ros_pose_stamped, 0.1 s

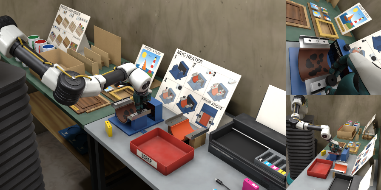R 409 -520 111, -1 0 -100, 88 47 -1, 28, tips 15 26 123, 24 70 125, 6 69 125, -10 43 56, -22 42 52. Base. Camera -768 -1302 952, 74 48 -48, 54 -84 0
pose: {position: {x: 0.4088, y: -0.5203, z: 0.1106}, orientation: {x: -0.515, y: -0.857, z: 0.005, w: 0.005}}
gripper: {position: 0.0285}
thumb: {thumb_x: 0.0153, thumb_y: 0.0258, thumb_z: 0.1232}
index: {index_x: 0.0238, index_y: 0.0697, index_z: 0.1253}
middle: {middle_x: 0.0061, middle_y: 0.0688, middle_z: 0.1247}
ring: {ring_x: -0.0100, ring_y: 0.0426, ring_z: 0.0563}
little: {little_x: -0.0220, little_y: 0.0422, little_z: 0.0515}
base: {forward: 0.0000, left: 0.0000, turn_left: 0.000}

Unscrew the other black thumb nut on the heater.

pose: {position: {x: 0.4094, y: -0.5199, z: 0.1110}, orientation: {x: -0.637, y: -0.771, z: 0.002, w: 0.000}}
gripper: {position: 0.0296}
thumb: {thumb_x: 0.0153, thumb_y: 0.0247, thumb_z: 0.1242}
index: {index_x: 0.0238, index_y: 0.0692, index_z: 0.1253}
middle: {middle_x: 0.0061, middle_y: 0.0693, middle_z: 0.1247}
ring: {ring_x: -0.0100, ring_y: 0.0410, ring_z: 0.0610}
little: {little_x: -0.0215, little_y: 0.0400, little_z: 0.0556}
